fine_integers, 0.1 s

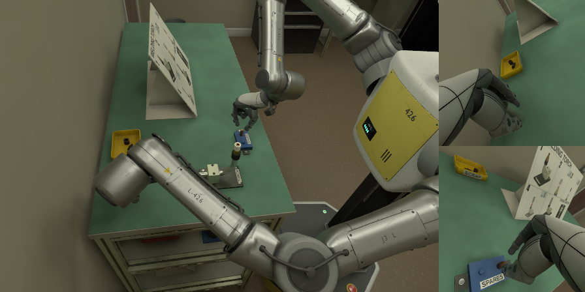R 477 -179 64, 0 0 -100, 80 -60 0, 10, tips 15 32 134, 16 69 136, 7 47 81, -11 44 72. L 799 103 77, 0 0 -100, -42 91 0, 17, tips 16 -32 134, 26 -65 135, 7 -65 135, -11 -47 60. Base. Camera 638 488 688, -9 -67 -74, -100 5 8
47694,-17904,6401,-28083,-14057,-14,981,1550,3193,13408,1622,6899,13588,679,4691,8051,-1060,4351,7159,79900,10338,7686,-6721,30688,-6,1682,1553,-3221,13425,2588,-6498,13535,690,-6548,13518,-1058,-4669,6031,0,0,0

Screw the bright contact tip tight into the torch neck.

47587,-17878,4324,-28103,-14053,8,268,1650,3693,13408,1722,6199,13488,673,4697,8076,-1064,4361,7094,79934,10337,7677,-6721,30690,-14,165,1453,-4919,12917,2347,-5560,13221,642,-5843,13247,-1057,-4618,6020,3,-2,-2
